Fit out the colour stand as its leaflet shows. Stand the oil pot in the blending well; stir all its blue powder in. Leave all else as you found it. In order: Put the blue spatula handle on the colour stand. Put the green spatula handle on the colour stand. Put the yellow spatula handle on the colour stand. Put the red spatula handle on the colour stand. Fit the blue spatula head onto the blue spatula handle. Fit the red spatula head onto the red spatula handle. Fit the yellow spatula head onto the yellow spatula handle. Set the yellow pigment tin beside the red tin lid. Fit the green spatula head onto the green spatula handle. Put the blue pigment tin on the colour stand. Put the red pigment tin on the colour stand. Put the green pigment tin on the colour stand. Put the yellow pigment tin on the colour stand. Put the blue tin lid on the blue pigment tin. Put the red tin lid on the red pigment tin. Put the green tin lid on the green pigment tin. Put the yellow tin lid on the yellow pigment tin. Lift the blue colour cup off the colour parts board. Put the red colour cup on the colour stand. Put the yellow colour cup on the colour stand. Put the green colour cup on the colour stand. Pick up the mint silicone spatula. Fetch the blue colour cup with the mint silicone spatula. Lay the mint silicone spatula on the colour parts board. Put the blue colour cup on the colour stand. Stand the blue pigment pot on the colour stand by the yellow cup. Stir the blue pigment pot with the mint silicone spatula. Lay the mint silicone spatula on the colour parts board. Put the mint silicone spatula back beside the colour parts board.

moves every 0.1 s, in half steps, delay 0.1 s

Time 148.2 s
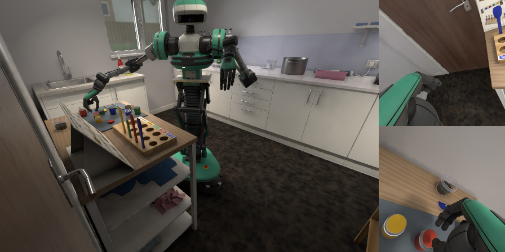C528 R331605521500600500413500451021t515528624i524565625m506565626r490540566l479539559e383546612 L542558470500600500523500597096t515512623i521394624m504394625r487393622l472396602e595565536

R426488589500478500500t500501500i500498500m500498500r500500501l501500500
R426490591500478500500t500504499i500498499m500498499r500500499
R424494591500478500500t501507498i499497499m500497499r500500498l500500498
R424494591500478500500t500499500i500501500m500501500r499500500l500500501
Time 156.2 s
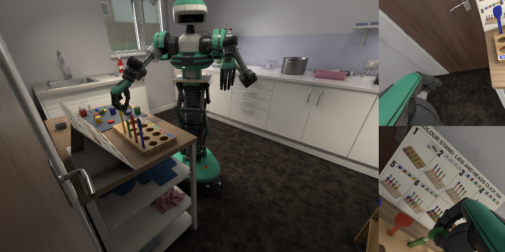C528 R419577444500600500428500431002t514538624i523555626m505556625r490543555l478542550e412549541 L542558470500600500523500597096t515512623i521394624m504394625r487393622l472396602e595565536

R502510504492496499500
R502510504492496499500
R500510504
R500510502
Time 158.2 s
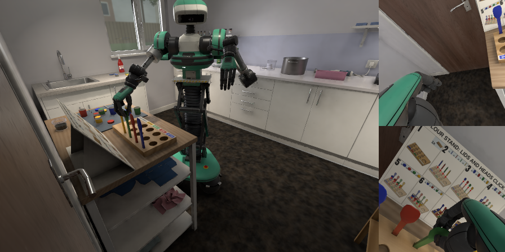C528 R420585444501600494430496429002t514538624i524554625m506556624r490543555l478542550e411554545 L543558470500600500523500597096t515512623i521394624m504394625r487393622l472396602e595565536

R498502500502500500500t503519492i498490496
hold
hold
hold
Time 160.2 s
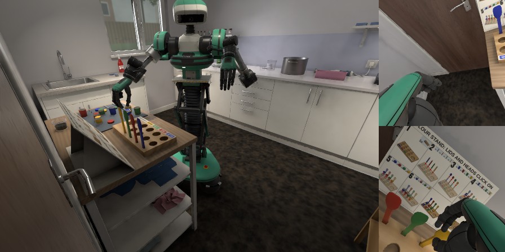C528 R414577458501600494430496429017t515531624i524563626m506563626r490540563l478539556e401556556 L542558470500600500523500597096t515512623i521394624m504394625r487393622l472396602e595565536

Rr500500502l501500502
Rr500500502
Rr500500502
Rl500500501
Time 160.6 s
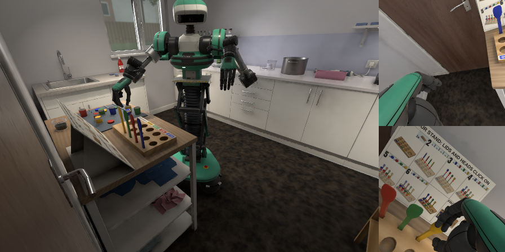C528 R413577460501600495429497429017t515531624i524563626m506563626r490540565l479539558e400556557 L542558470500600500523500597096t515512623i521394624m504394625r487393622l472396602e595565536

Rt500499500i500502500
Rt500491502i500511502m500495496
Rt500476502i498527502m499482478
Rt500466501i495534500m499481461
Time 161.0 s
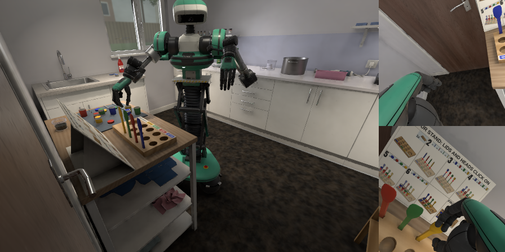C528 R413577460501600495430497429023t515526625i524569627m506560623r490540566l478539559e400556557 L542558470500600500523500597096t515512623i521394624m504394625r487393622l472396602e595565536

Rt500466497i495532496m500489459
Ri494520495m501499472
Rt500489497i495508497m501500486
hold
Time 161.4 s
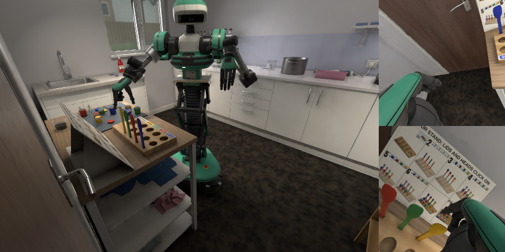C528 R413577460501600495430497429068t515490624i517602625m506544578r490540566l478539559e400556557 L542558470500600500523500597096t515512623i521394624m504394625r487393622l472396602e595565536

Rm500499497
R500492500500496500500t500510502i500495501m500500499
R500476500500488504500t500515501i500488501
R500452502501476508500t500516501i500488501
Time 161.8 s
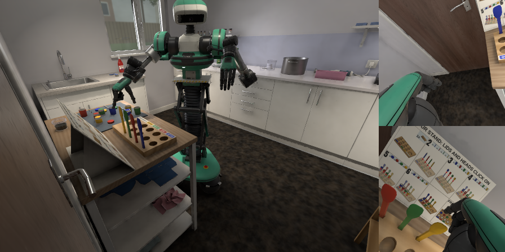C528 R413576460501600495431497428064t515493624i515600625m506543574r490540566l478539559e400556557 L542558470500600500523500597096t515512623i521394624m504394625r487393622l472396602e595565536

R500430506499464510500t500512500i500492499e470470506
R497416514499456512500t500511500i500492499
R494406524499450514500t500507500i500490500
R489410539499448516500t500505500i500494500
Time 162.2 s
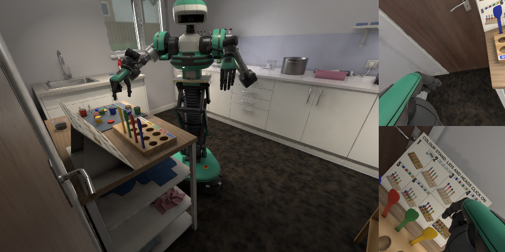C528 R413562462494600493452491413041t515509624i515587625m506543574r490540566l478539559e393549559 L542558470500600500523500597096t515512623i521394624m504394625r487393622l472396602e595565536

R482422559499446516500t500499500i500499500
R475446578499448516500t500505500i500496500m500500499r500500499
R468476590499446516500t500499500i500499500m500501500r501500500
R468500590501450514500t500503500i500495500m500500499r500500499
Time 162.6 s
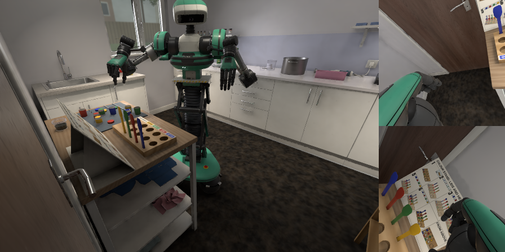C528 R408548474485598488488486402035t515513624i515582625m506543574r490540566l478539559e382543575 L542558470500600500523500597096t515512623i521394624m504394625r487393622l472396602e595565536

R473516580501456512500t500499500i500499500m500500501r500500501
R478524568501462510500i500499500e468426618
R482526557501466510500i500501500e475398610
R489522543501474508500e487412579
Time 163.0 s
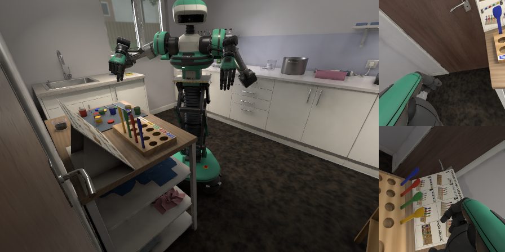C528 R402551490481596482519486403034t515513624i515580625m506544575r490540566l478540559e375529599 L542558470500600500523500597096t515512623i521394624m504394625r487393622l472396602e595565536

R496518528500480506500e499468546
R495516522500484504500
R491514523500484502500r500500499
R490516525502484504500
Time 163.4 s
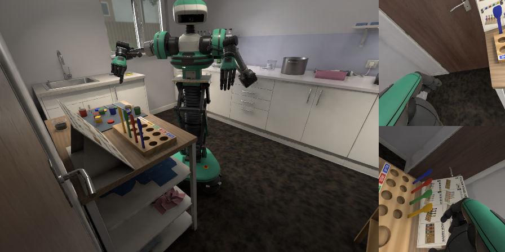C528 R401555496479595479533486407034t515513624i515580625m506544575r490540567l478540559e376531607 L542558470500600500523500597096t515512623i521394624m504394625r487393622l472396602e595565536

R492516527502484504500
R490522535500480506500
R484540555501466510500
R475556572499454516500
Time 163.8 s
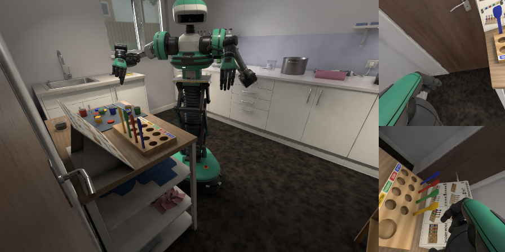C528 R398559502479595476545488412034t515513624i515580625m506544575r490540566l478540559e382544613 L542558470500600500523500597096t515512623i521394624m504394625r487393622l472396602e595565536

R471566578499446518500
R473570576499446518500
R477576570501446516500
R478582562501450514500
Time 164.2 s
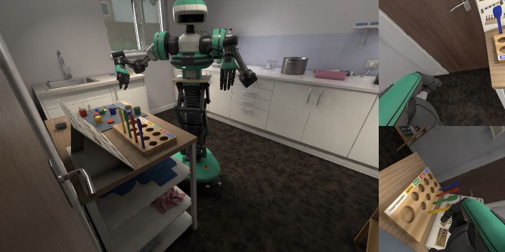C528 R392572517478591466575494434034t515513624i515580625m506544575r490540566l478540559e394554626 L542558470500600500523500597096t515512623i521394624m504394625r487393622l472396602e595565536

R480590555501462512500
R483594547501476508500
R486596535e530510526
R491586523
